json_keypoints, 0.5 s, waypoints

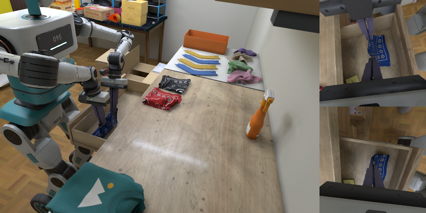R 341 -33 808, 14 7 -99, -99 6 -14, 3. L 347 67 811, 10 -39 -92, -99 6 -14, 3. Base. Camera 763 -703 1466, -18 79 -58, 96 28 9
{"right": {"points": [324.3, -41.6, 926.5, 353.0, -33.3, 809.7, 329.9, -32.0, 806.4]}, "left": {"points": [334.5, 113.6, 920.7, 335.6, 67.5, 809.3, 358.2, 66.2, 812.4]}, "base": [0.0, 0.0, 0.000]}

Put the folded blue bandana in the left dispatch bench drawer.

{"right": {"points": [336.6, -42.1, 885.9, 383.5, -35.0, 775.1, 362.0, -33.8, 768.4]}, "left": {"points": [346.6, 112.8, 879.0, 367.7, 65.7, 770.3, 386.9, 64.5, 776.4]}, "base": [0.1, -0.1, 0.000]}
